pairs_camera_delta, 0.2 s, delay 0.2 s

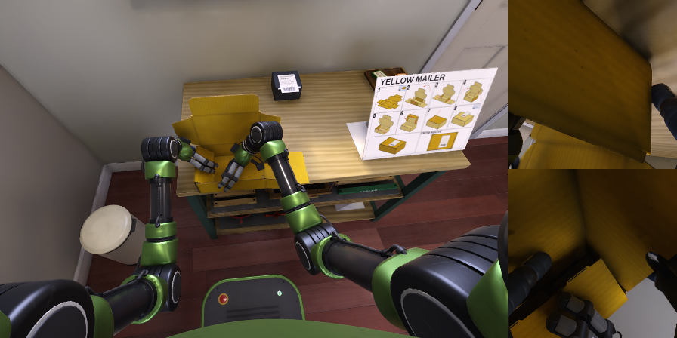R -102 39 813, -59 76 27, 9 39 -92, 69, tips 0 -43 145, 12 43 147, -12 43 146. L -179 -36 854, 53 24 81, -61 -55 56, 97, tips 0 57 146, 12 -59 146, -12 -55 147. Base. Head -5 59. Camera 759, 0 -52 -86

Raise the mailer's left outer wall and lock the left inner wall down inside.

R: position x=+1 y=+9 z=+10 rotation rx=-1.8 ry=+1.1 rz=-0.5 grip=+29 thumb thumb_x=+0 thumb_y=-29 thumb_z=-4 index index_x=+0 index_y=+0 index_z=+0 middle middle_x=+0 middle_y=+0 middle_z=+1 | L: position x=-6 y=+14 z=-6 rotation rx=-2.5 ry=-5.0 rz=+1.6 grip=-14 thumb thumb_x=+0 thumb_y=-6 thumb_z=+0 index index_x=+0 index_y=+6 index_z=+1 middle middle_x=+0 middle_y=+3 middle_z=+0 | base forward=+0 left=+0 turn_left=+0.0
